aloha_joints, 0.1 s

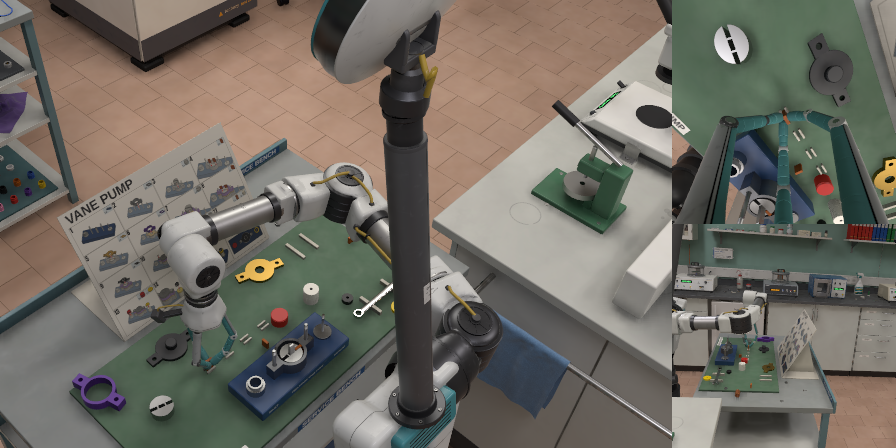R joints 107 17 -84 97 -83 97 -39, 478 68 43, 0 0 -100, 49 -87 -1, 4, tips 0 -8 199, 10 6 200, -7 3 199. Torso joints 210. Camera -281 596 1375, 45 -53 -72, -73 -68 5
[1.863, 0.299, -1.468, 1.690, -1.452, 1.690, -0.674, 0.03, 0.000, -0.008, 0.199, 0.010, 0.006, 0.200, -0.007, 0.003, 0.199, 0.210]

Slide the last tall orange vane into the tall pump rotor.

[1.889, 0.294, -1.447, 1.676, -1.426, 1.716, -0.678, 0.00, 0.000, -0.004, 0.198, 0.002, 0.001, 0.197, -0.003, 0.003, 0.198, 0.210]
